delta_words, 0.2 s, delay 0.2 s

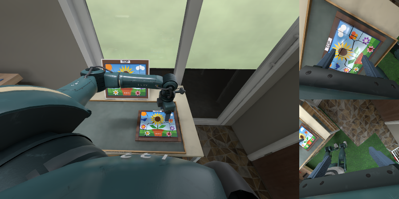R 444 89 34, 0 100 0, 85 0 -53, 110. L 83 481 361, 0 100 0, 19 0 -98, 75. Base. Head 32 46. Camera 1370, 0 72 70, 100 0 0

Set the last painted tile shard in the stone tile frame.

R right 0 L right 1 up 58 near 13 tipaway 0 open 24 B500500500 E500500
